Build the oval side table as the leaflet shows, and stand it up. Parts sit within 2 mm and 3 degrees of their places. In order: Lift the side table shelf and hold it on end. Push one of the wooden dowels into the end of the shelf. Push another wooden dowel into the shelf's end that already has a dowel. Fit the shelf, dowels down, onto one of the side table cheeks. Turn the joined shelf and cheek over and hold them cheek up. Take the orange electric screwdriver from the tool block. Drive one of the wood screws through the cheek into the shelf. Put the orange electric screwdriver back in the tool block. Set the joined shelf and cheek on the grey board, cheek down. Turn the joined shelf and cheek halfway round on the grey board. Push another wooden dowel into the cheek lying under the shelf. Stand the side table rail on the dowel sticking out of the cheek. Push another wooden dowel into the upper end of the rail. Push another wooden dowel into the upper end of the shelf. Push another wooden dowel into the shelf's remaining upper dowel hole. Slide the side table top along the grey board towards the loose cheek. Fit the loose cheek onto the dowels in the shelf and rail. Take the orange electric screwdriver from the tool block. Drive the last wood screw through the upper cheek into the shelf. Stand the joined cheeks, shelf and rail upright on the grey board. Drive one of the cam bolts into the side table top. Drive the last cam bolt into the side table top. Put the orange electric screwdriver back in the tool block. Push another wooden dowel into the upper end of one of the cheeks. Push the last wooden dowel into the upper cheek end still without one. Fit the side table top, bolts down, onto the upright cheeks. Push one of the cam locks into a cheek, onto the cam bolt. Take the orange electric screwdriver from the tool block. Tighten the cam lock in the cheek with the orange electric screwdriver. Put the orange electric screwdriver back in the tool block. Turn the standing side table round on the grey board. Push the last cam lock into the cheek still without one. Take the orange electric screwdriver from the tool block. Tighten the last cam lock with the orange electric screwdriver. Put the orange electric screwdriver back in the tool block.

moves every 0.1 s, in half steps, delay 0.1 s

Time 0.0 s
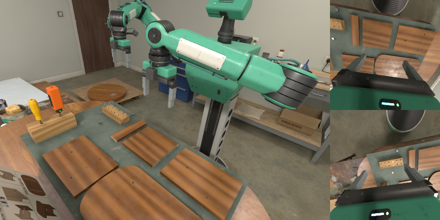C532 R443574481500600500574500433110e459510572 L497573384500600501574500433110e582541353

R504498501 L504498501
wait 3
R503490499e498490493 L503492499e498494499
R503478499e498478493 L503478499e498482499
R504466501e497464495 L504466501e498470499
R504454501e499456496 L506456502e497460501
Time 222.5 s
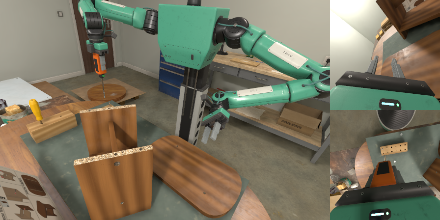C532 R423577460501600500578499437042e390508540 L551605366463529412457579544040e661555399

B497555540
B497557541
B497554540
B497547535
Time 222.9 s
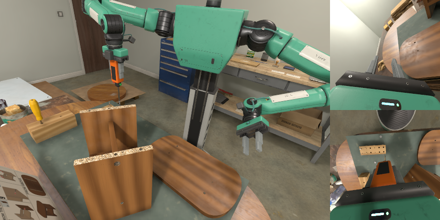C532 R455576432500600501585501448042e410508508 L593606355474529408451578539040e696555402

B498535527
B499521517
hold
hold
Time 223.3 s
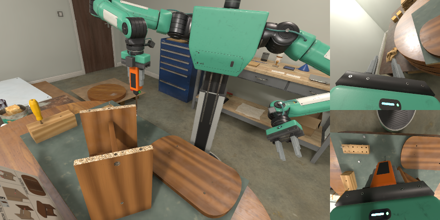C532 R473576419499600501589501454042e419508496 L616606352480529406448578535040e711555405

hold
hold
hold
hold
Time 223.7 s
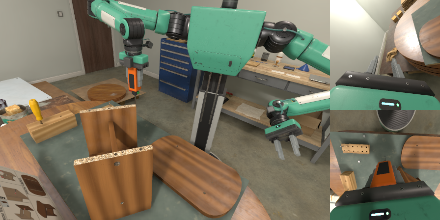C532 R471577420500600501589500454042e419508496 L614606352481529406449578535040e711555405

hold
hold
hold
hold
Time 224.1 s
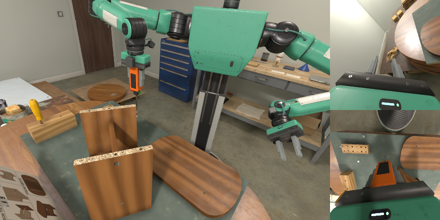C532 R472576420500600501589500454042e419508496 L615606352481529406449578535040e711555405

R518504489
R536512472
R555520452
R568526440
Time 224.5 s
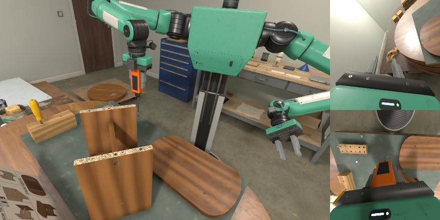C532 R478580414500600501589501454042e421508485 L614606352481529406449578535040e711555405

R573530435e535496389
R575530436e540498393
R574530438e545506397
R574530438e550510403
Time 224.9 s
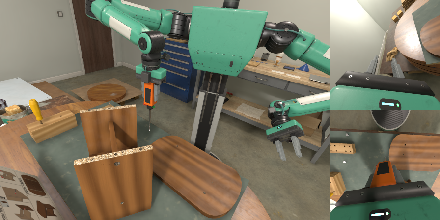C532 R493586400500600501589501454042e430508461 L615606352481529406449578535040e711555405

R570528438
R564524443
R552518456499500497500
R534512471
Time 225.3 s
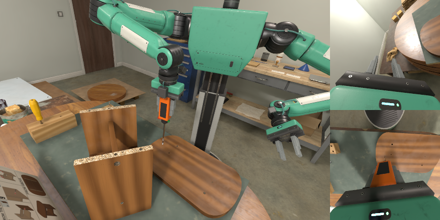C532 R509594386500600501589500454042e441511444 L615606352480529406449578535040e711555405

R514504488
R503498499
hold
hold
